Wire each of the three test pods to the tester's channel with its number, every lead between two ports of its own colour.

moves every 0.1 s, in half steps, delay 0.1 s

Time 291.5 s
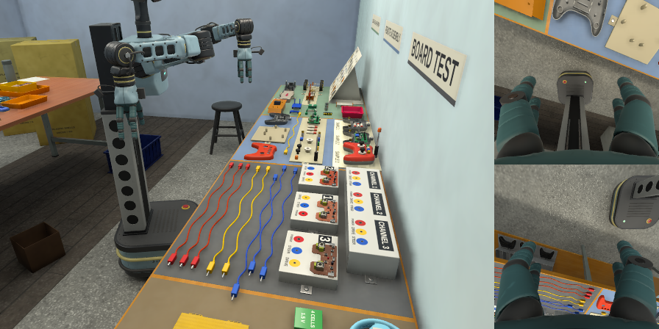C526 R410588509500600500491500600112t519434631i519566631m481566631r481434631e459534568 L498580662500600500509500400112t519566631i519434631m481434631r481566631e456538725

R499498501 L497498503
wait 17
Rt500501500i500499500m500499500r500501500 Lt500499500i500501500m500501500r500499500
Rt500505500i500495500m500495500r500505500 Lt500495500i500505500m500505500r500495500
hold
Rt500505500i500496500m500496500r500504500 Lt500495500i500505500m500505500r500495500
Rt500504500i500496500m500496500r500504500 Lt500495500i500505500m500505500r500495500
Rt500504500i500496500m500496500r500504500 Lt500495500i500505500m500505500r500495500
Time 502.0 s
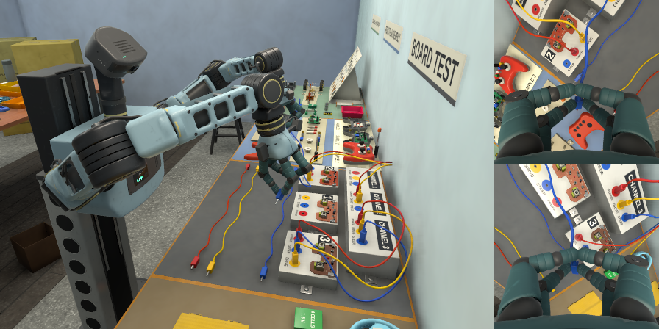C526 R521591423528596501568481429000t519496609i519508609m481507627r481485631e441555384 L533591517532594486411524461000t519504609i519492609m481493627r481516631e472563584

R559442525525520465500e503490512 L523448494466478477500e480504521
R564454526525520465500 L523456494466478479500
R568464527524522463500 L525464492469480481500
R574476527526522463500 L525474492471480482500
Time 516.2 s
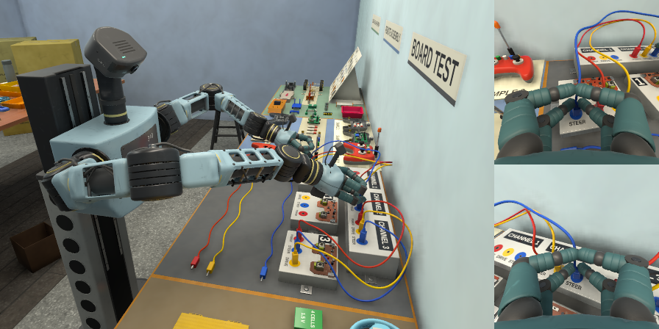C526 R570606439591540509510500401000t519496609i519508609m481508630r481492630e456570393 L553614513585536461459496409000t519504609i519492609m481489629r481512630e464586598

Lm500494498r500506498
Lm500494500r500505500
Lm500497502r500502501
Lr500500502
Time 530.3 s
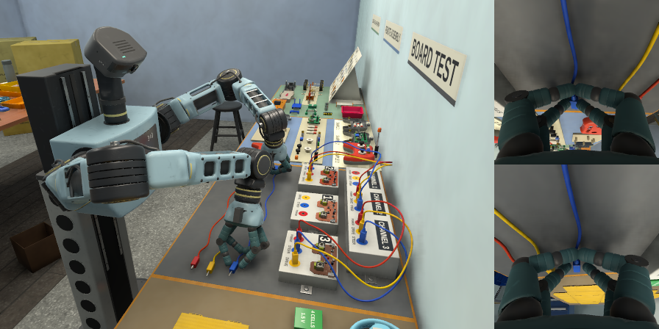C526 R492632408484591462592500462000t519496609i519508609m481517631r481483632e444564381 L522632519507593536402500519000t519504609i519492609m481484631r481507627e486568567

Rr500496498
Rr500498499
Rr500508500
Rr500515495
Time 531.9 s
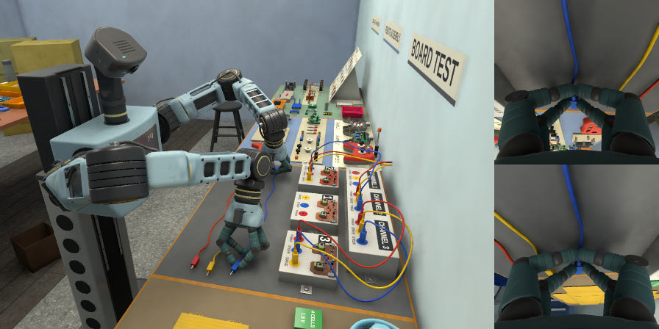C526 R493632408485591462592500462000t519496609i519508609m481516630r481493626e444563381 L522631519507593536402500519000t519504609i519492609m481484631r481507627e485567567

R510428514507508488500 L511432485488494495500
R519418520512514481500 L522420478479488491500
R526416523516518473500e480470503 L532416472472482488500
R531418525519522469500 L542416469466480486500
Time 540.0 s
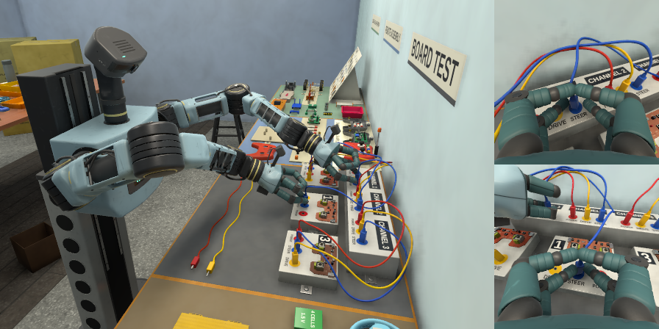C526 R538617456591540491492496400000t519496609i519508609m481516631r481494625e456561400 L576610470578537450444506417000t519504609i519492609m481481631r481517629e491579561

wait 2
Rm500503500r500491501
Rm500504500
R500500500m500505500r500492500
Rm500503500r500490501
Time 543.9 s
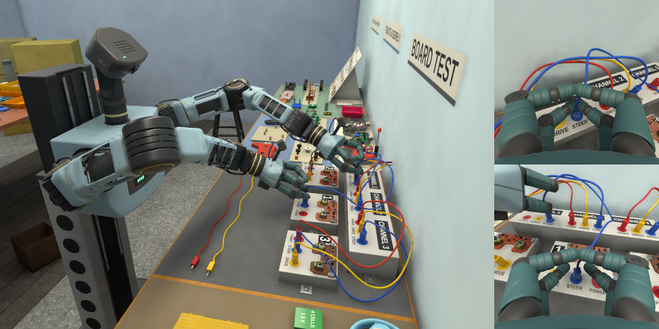C526 R538612456591540491492496400000t519496609i519508609m481518631r481482631e454558400 L578605470575540448443501418000t519504609i519492609m481497629r481504629e491575560

Rm500490499r500510499
Rm500489498r500511498
hold
Rm500491497r500507498
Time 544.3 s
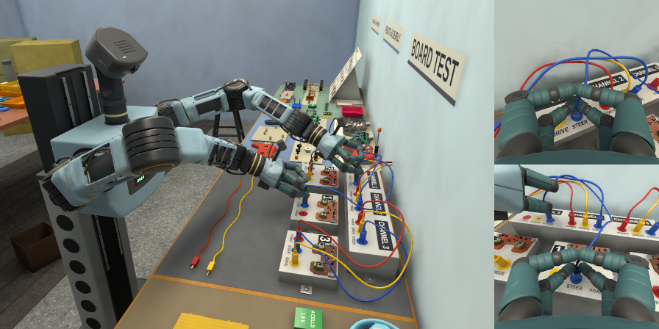C526 R538612456591540491492496400000t519496609i519508609m481510631r481491631e454558400 L578605470575540448443501418000t519504609i519492609m481497629r481504629e491575560

Rm500487495r500510496
Rm500486494r500514494
Rm500485493r500515493
hold
hold
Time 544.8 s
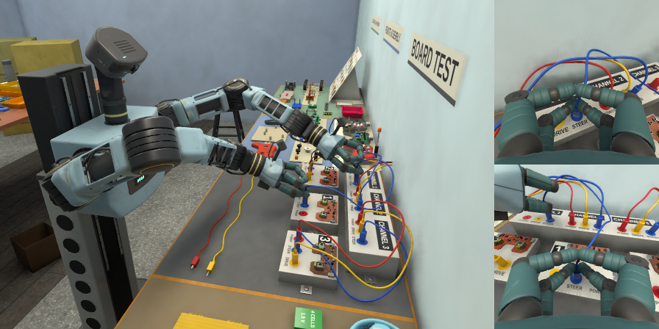C526 R538612456591540491492496400000t519496609i519508609m481508631r481492631e454558400 L578605470575540448443501418000t519504609i519492609m481497629r481504629e491575560

hold
hold
R497500503
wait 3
Lm500491502r500510502
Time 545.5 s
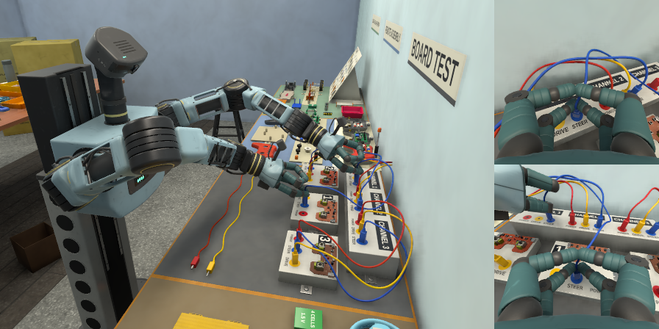C526 R538612456591540491492496400000t519496609i519508609m481508631r481492631e454558400 L578605470575540448443501418000t519504609i519492609m481497629r481504629e491575560

Lm500488503r500512503
Lm500488503r500512503
Lm500488502r500513502
Lm500497501r500504501
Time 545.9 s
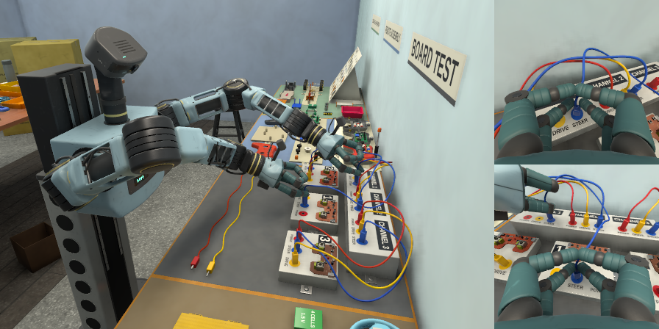C526 R538612456591540491492496400000t519496609i519508609m481508631r481492631e454558400 L578605470575540448443501418000t519504609i519492609m481486632r481514631e491575560

Lm500501500r500499500
Lm500503499r500496499
Lr500496499
hold
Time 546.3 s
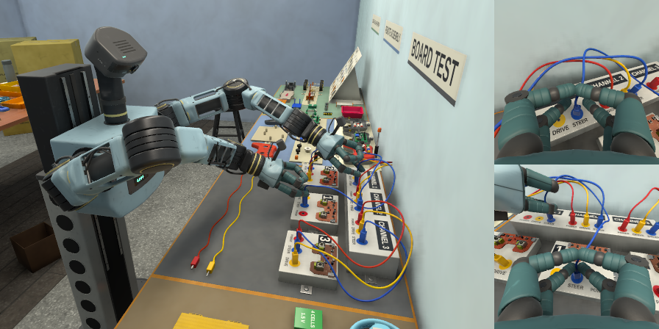C526 R538612456591540491492496400000t519496609i519508609m481508631r481492631e454558400 L578605470575541448443501418000t519504609i519492609m481485631r481515631e491575560

hold
L494500501
L491500504
hold
L494498501
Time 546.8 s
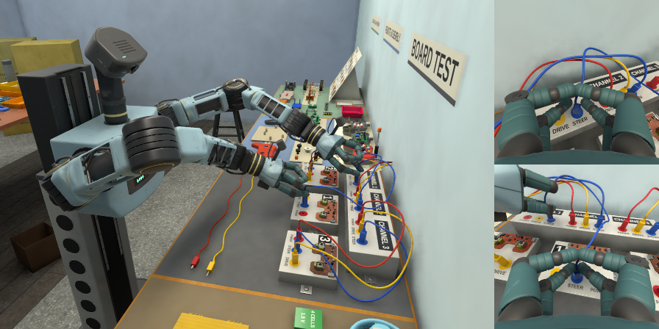C526 R538612456591540491492496400000t519496609i519508609m481508631r481492631e454558400 L577605471575541448443501418000t519504609i519492609m481486631r481514631e490575561

hold
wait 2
Lm500510498r500490498
hold
Lr500492498
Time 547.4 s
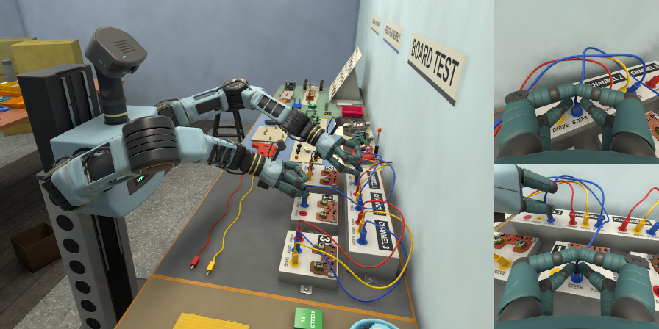C526 R538612456591540491492496400000t519496609i519508609m481508631r481492631e454558400 L577605471575541448443501418000t519504609i519492609m481491630r481509630e490575561

Lm500507498r500492498
Lm500511496r500488496
Lm500514494r500486494
Lm500515493r500485493
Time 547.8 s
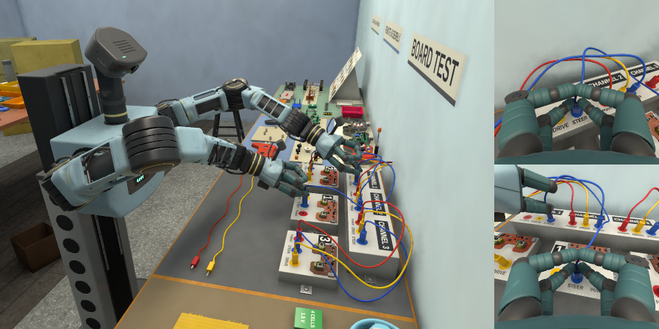C526 R538612456591540491492496400000t519496609i519508609m481508631r481492631e454558400 L577605471575541448443501418000t519504609i519492609m481492631r481508631e490575561

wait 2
R500502498 L501502498
R500504498 L503504495
R500510498 L504510493
R500516500 L504516493
R502522500 L503524495
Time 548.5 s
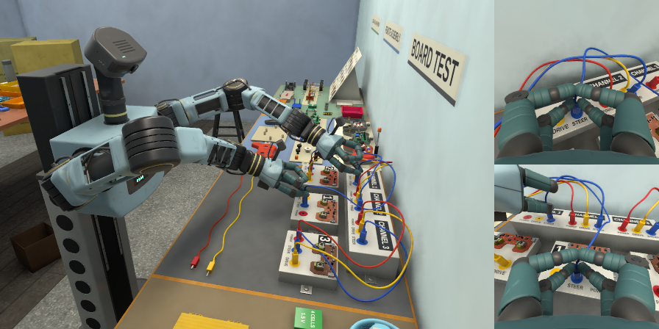C526 R538613456591539491492496400000t519496609i519508609m481508631r481492631e455559400 L578605470575540448443501418000t519504609i519492609m481491631r481508631e491575560

R504526499 L503528497
R506524499 L504526499m500505497r500495497
R504522499m500494497r500504498 L506522499m500509496r500493496
R506524499m500490496r500507497 L507524496m500512494r500490495
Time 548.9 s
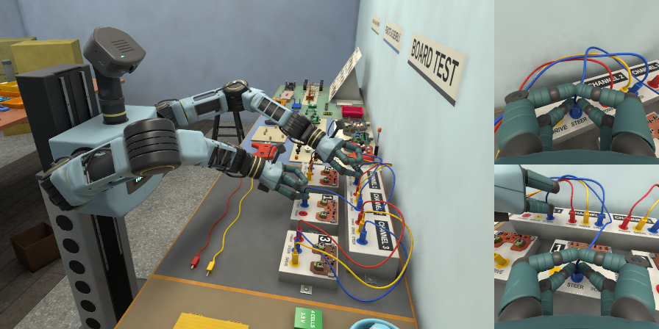C526 R538614456592539491492496400000t519496609i519508609m481509631r481492630e455560400 L578607470576540448443501418000t519504609i519492609m481491631r481508630e491576559

Rm500486493r500509496 Lm500515493r500487494
R506520499m500485493r500512495 L505520497r500486494
R506518499 L505518497
R502510500r500512496 L502510500
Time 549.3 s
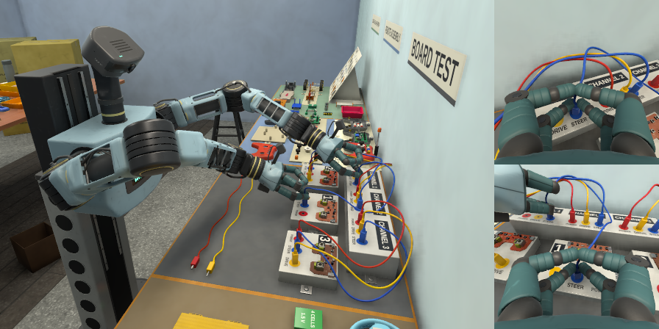C526 R538614456592539491492496400000t519496609i519508609m481510631r481493630e456561400 L578607470576540448443501418000t519504609i519492609m481491630r481507630e492577559

R498504499 L500504502
R498502499 L500502502
hold
hold
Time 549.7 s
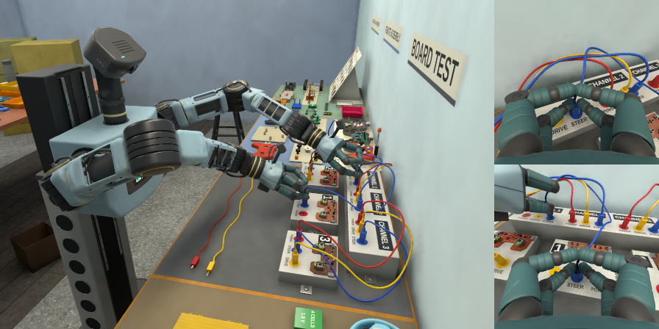C526 R538614456591540491492496400000t519496609i519508609m481510631r481493630e455560400 L578606470575540448443501418000t519504609i519492609m481491630r481508630e491576559

Rm500493498r500504498
Rm500489496r500506497 L498504500
R498504500m500486494r500509495 Lm500506498r500496499
Rm500485493r500511494 Lm500509497r500493498
Rr500513493 Lm500493499r500507499
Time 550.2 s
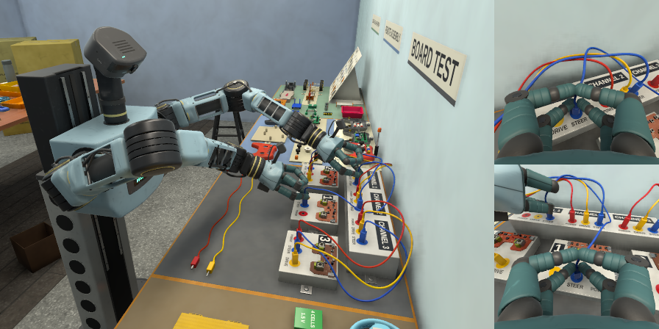C526 R538614456591540491492496400000t519496609i519508609m481509631r481492630e455560400 L578606470575540448443501418000t519504609i519492609m481491631r481508630e491576560

Rr500515493
hold
Lm500493499r500506498
Lm500497500r500506500
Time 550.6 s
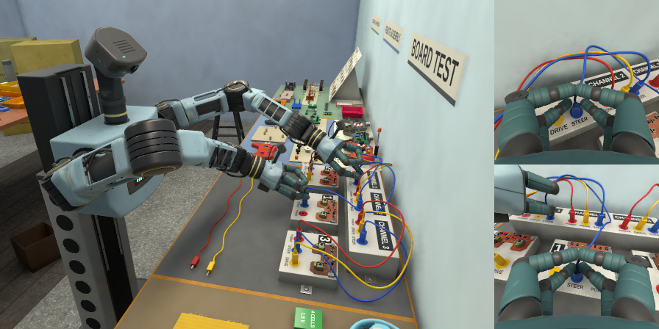C526 R538614456591540491492496400000t519496609i519508609m481509631r481493630e455560400 L578607470575541448443501418000t519504609i519492609m481484629r481515629e491576560

Lm500499501r500503501
Lr500501502
Lr500499502
Lm500501501
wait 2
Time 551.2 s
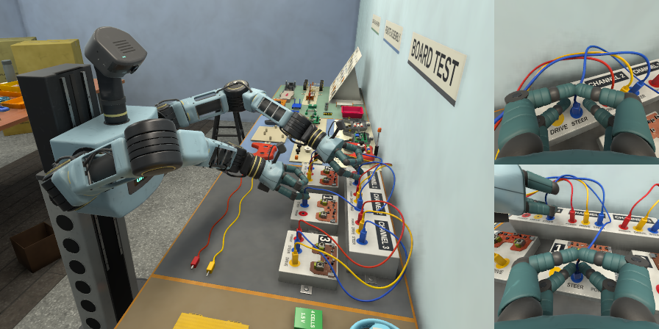C526 R538614456591540491492496400000t519496609i519508609m481509631r481493630e455560400 L578607470575541448443501418000t519504609i519492609m481483631r481517631e491576560

Rm500507499r500493499
hold
hold
Rm500507499r500493499
Rm500504500r500494500
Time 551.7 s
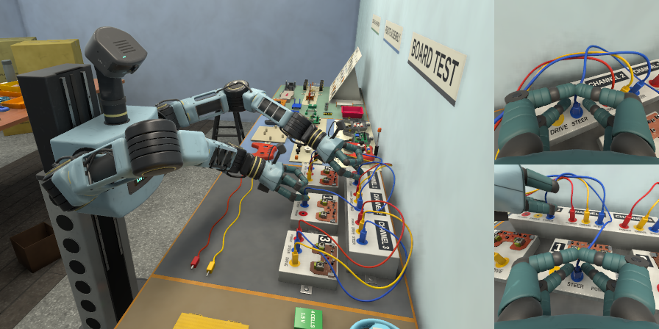C526 R538615456591540491492496400000t519496609i519508609m481516630r481487629e455560400 L578607470575541448443501418000t519504609i519492609m481484631r481517631e491576560

Rm500501501r500497502
hold
Rm500498501
Rr500501501
hold
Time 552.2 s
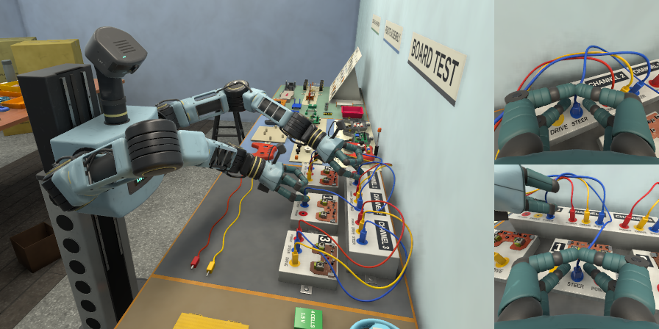C526 R538615456591540491492496400000t519496609i519508609m481517631r481483631e455560400 L578607470575541448443501418000t519504609i519492609m481484631r481517631e491576560

hold
R487492499 L489490505
R475484500500498502500 L479482513
R463470499497496505500 L466472523504502501500
R455462492494494508500 L460466528509506504500
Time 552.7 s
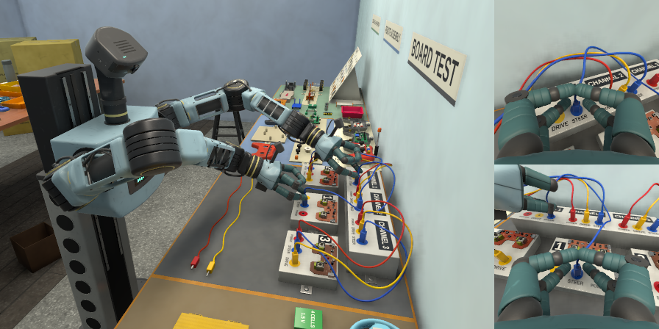C526 R535612456591541492493495400000t519496609i519508609m481517631r481483631e453558398 L575605472575541448443501418000t519504609i519492609m481484631r481517631e490575563

R457456486491492513500 L458464529516510506500
R462454478488488517500 L460464530520512507500e475458525
R464450470485484524500 L458462531525514508500e474458521
R462444464480480529500 L457460533529518509500e474462521
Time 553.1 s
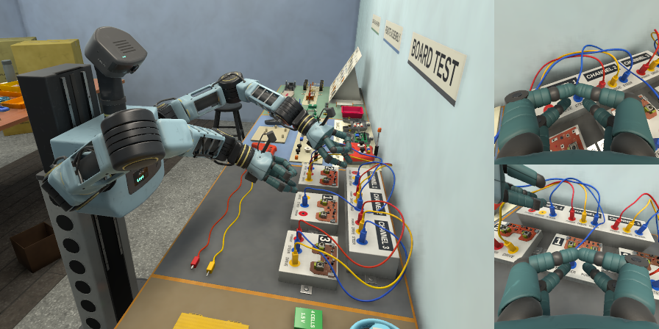C526 R529606454588547494499489401000t519496609i519508609m481517631r481483631e448554395 L569600477571548448439506421000t519504609i519492609m481484631r481517631e487570567

R462438462479476532500 L455458534531520511500
R462438460477476534500 L453460536534522512500
R462444460477474534500 L453464536536524512500
R461452458478474536500 L451468536536524514500
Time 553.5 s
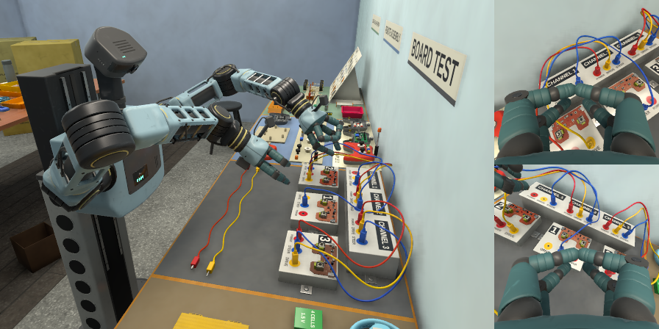C526 R522595446577564499518477404000t519496609i519508609m481517631r481483631e435548386 L561593484561563451428517433000t519504609i519492609m481484631r481517631e481564572

R459462457478474536500 L451476536536524514500
R456472455478476536500 L448482539536524514500
R456484453477476534500e479504482 L447492544538524513500
R455494451477476534500e482504484 L445500546540524513500
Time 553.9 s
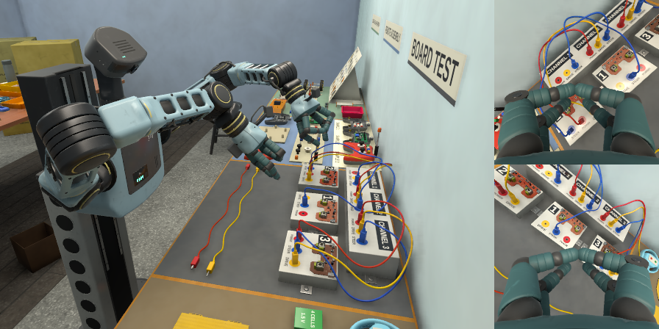C526 R514590439562578500537471412000t519496609i519508609m481517631r481483631e430548381 L552590490549577459418525448000t519504609i519492609m481484631r481517631e479562573

R452506448477476534500 L443508547541524515500
R450516446477476534500 L441516547541524515500
R450524446477478534500 L440522549541524515500e487488507
R450528446477478534500 L438528550541526515500
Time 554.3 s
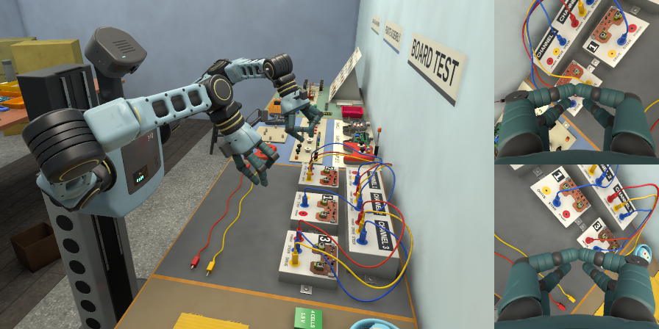C526 R506592430546589498556469423000t519496609i519508609m481517631r481483631e426550378 L542592499538588471410528467000t519504609i519492609m481484631r481517631e477560575

R448530445475478535500 L438528552543526514500
R448532445475476535500 L438530552543524514500
R448532445475476535500 L440530551543524514500
R448532445475478535500 L440530551541524515500
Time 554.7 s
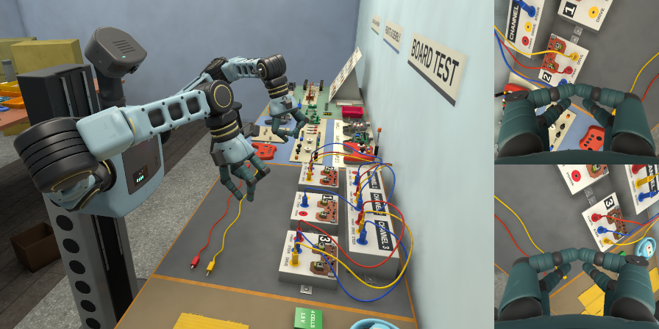C526 R497598421529595491572472436000t519496609i519508609m481517631r481483631e425553374 L531597508528595489404526488000t519504609i519492609m481484631r481517631e475559577

R446532445475478535500e494508491 L438530552541524515500
R446534445475478535500e494508491 L438532552540524513500
R448538447477478534500e496508493 L440536549540524513500
R450542448477478534500 L444542549543524514500
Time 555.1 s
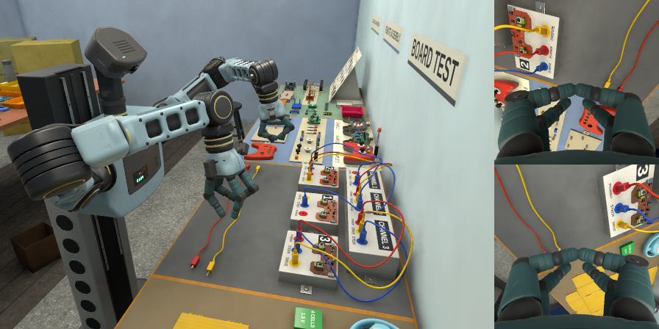C526 R489603413514597482583478449000t519496609i519508609m481517631r481483631e423554373 L522602516521598505402520505000t519504609i519492609m481484631r481517631e474559579

R454550454475476535500 L447550546543524514500
R457556459475476535500 L453556542541524515500e505500495
R463558466479478532500 L459558535536522512500
R469554473482482527500 L466554529531520511500
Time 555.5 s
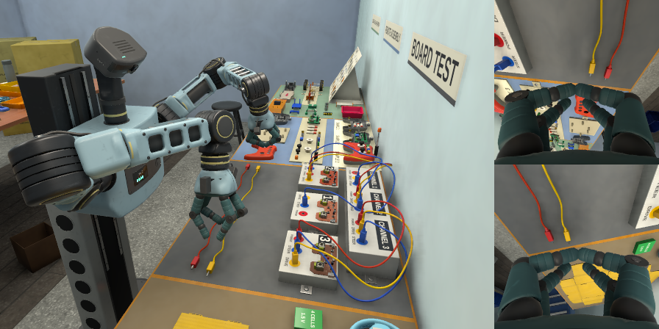C526 R480613404496595468593492465000t519496609i519508609m481517631r481483631e424557371 L513612525515595528403508525000t519504609i519492609m481484631r481517631e474560579

R476542479486486520500 L474544521525514508500
R482530486489490515500 L481530515518510506500
R490516492 L488516509
L493506504504502501500
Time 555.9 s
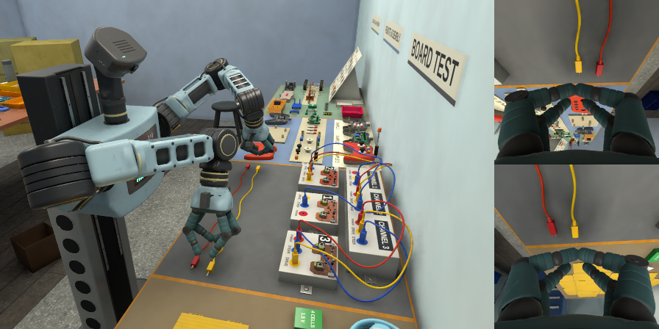C526 R477619401489592461596499472000t519496609i519508609m481517631r481483631e426558371 L509618528514591538405501532000t519504609i519492609m481484631r481517631e475561578

hold
R498500500
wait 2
R500506508 L496506493
R502514516500498500500 L494514485500498500500
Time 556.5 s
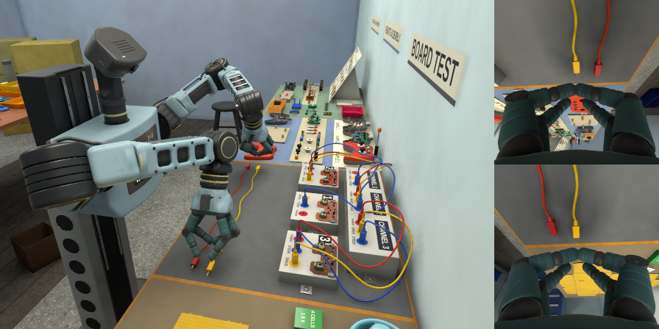C526 R477619401489591461596500472000t519496609i519508609m481517631r481483631e427558371 L509619528514591539405500532000t519504609i519492609m481484631r481517631e475561578

R505524528500496500500 L491526473500494500500
R508532535500494500500 L490534465500492500500
R507534535 L490536467
R505532530 L491532473500496500500
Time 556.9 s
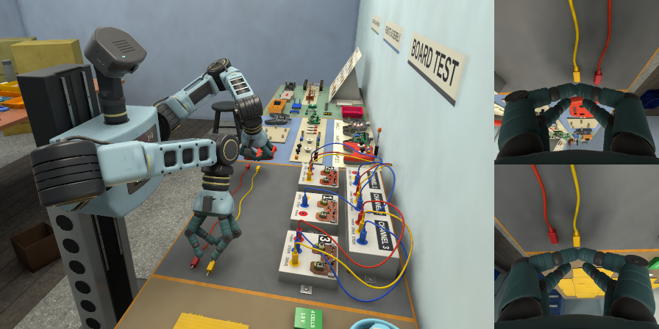C526 R478623405490591460597500474000t519496609i519508609m481517631r481483631e431559374 L508623523512591540404500529000t519504609i519492609m481484631r481517631e479560573

R503526520500498500500e520500514 L494528483498496500500
R501524512e513500509 L495524489
R499522506 L497522495
R499522502 L497522497e506502492
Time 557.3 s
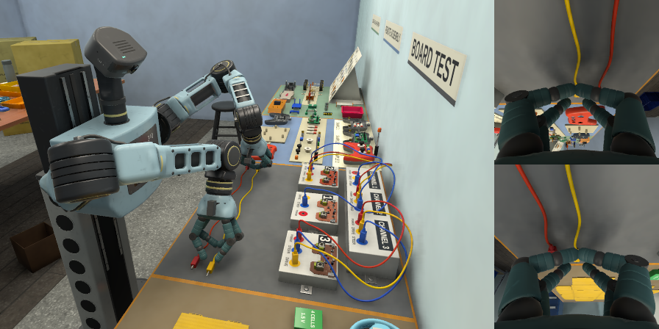C526 R479628408490591460597500475000t519496609i519508609m481517631r481483631e434559376 L507628521511591540404500527000t519504609i519492609m481484631r481517631e481561571

R498522500 L498522499
R498520500 L498520500
R498514500
hold
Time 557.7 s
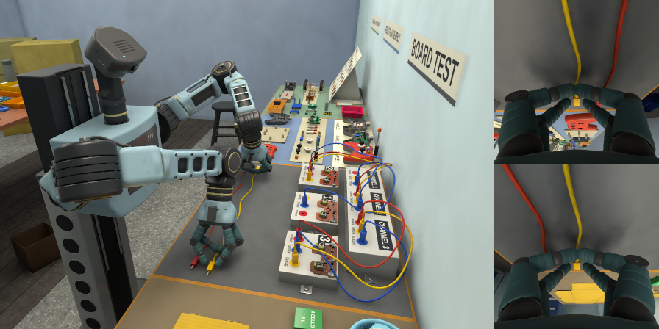C526 R479632409490591460597500475000t519496609i519508609m481517631r481483631e435560376 L507632520511591540404500527000t519504609i519492609m481484631r481517631e482562570

hold
L498500500r500493500
Lr500485494
Rr500499500 Lm500514495r500485494
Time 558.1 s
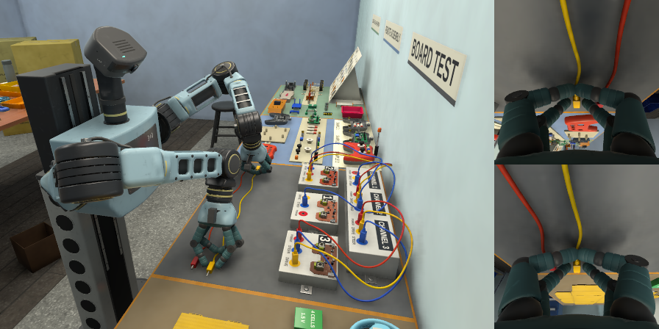C526 R479632409490591460597500475000t519496609i519508609m481517631r481483631e436560376 L507632520511591539404500527000t519504609i519492609m481484631r481512630e482562570

Lm500515494r500485493
Rr500499501 Lr500486493
L498500500
hold
hold
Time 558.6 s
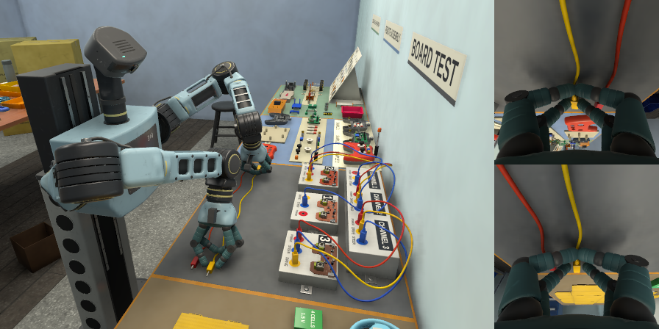C526 R479632409490591460597500475000t519496609i519508609m481517631r481484631e436560376 L507632520511591539404500527000t519504609i519492609m481485631r481508628e482562570

Rr500499500
hold
hold
Rm500486495r500511498
Rm500485494r500515494
R500500500
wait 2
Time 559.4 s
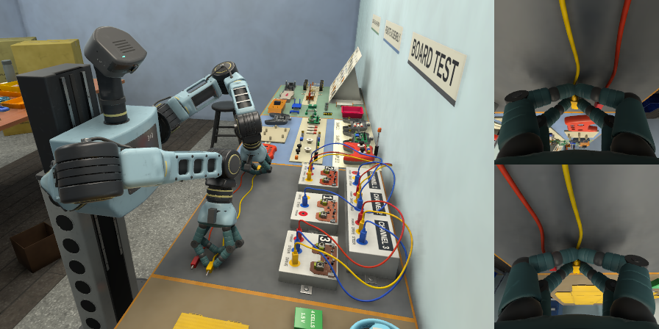C526 R479633409490591460597500475000t519496609i519508609m481511629r481488630e436560376 L507632520511591540404500527000t519504609i519492609m481485631r481508628e482562570

hold
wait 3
R499486502 L498486499
R499470504501500498500 L499470496
R507446511504504493500 L508446492495496497500
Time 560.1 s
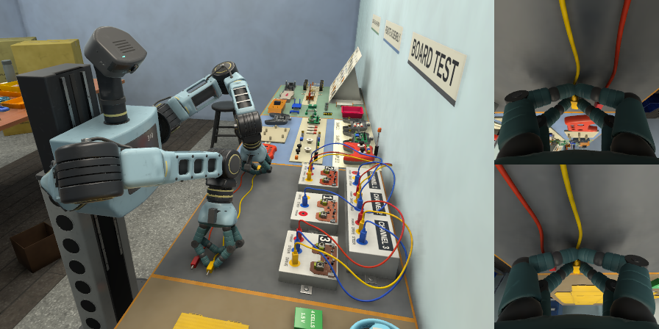C526 R479632409490591460597500475000t519496609i519508609m481511629r481488630e436560376 L507632520511591539404500527000t519504609i519492609m481485631r481508628e482562570

R516428517507510488500 L519428485486492495500
R529416526514516480500 L535418481477486491500
R539414532518522473500 L548414478470482489500e482484511
R543416535521526468500e486476510 L556416476466480488500e484486510
